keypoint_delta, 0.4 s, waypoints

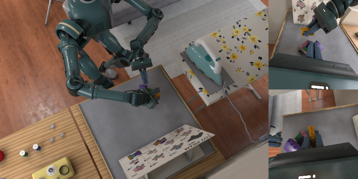R 134 1282 573, 53 76 38, 57 0 -82, 15. L 76 1247 652, 23 47 -85, -96 -1 -27, 3. Base. Camera 1391, 1 90 44, 100 -1 0

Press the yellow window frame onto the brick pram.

R512501506472500517463500550 L500500500496500499504500501 B500500500
